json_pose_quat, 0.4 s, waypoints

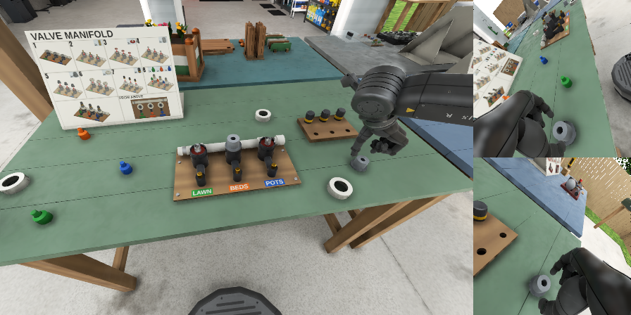R 456 -404 70, 1 1 -100, 9 -100 0, 29, tips 15 17 124, 16 77 126, 6 44 74, -10 40 66, -22 39 60. L 358 557 57, 0 0 -100, -55 84 0, 28, tips 15 -17 124, 15 -77 125, 6 -43 74, -10 -40 66, -22 -40 59. Base. Head -6 41. Camera 138 -8 440, 66 -8 -75, -10 -100 1
{"right": {"position": [0.456, -0.404, 0.070], "rotation": [0.002, -0.999, -0.044, -0.003], "gripper": 0.029, "thumb": [0.015, 0.017, 0.124], "index": [0.016, 0.077, 0.126], "middle": [0.006, 0.044, 0.074], "ring": [-0.010, 0.040, 0.066], "little": [-0.022, 0.039, 0.060]}, "left": {"position": [0.358, 0.557, 0.057], "rotation": [0.000, 0.285, -0.959, 0.000], "gripper": 0.028, "thumb": [0.015, -0.017, 0.124], "index": [0.015, -0.077, 0.125], "middle": [0.006, -0.043, 0.074], "ring": [-0.010, -0.040, 0.066], "little": [-0.022, -0.040, 0.059]}, "base": [0.000, 0.000, 0.000], "head": [-0.100, 0.720]}

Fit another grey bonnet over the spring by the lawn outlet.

{"right": {"position": [0.454, -0.419, 0.057], "rotation": [0.002, -0.999, -0.037, -0.002], "thumb": [0.015, 0.016, 0.125], "middle": [0.006, 0.044, 0.073], "little": [-0.021, 0.039, 0.059]}, "left": {"thumb": [0.015, -0.018, 0.124]}}
